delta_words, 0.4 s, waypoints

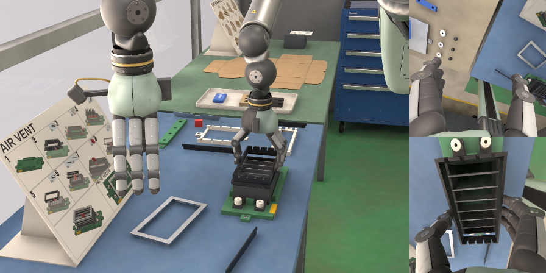R 127 592 1257, 0 100 0, 96 0 -27, 85, tips 0 -54 145, 23 49 147, 0 49 146, -23 49 147. L -107 354 756, 0 100 -1, -6 1 100, 126, tips 0 76 145, 23 -74 147, 0 -74 147, -23 -74 147. Base. Camera 679, -1 38 92, 100 2 0

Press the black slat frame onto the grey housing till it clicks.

R left 1 down 3 away 1 tipaway 0 close 15t500541494i500477497m500478498r500476497 L right 0 B500500500
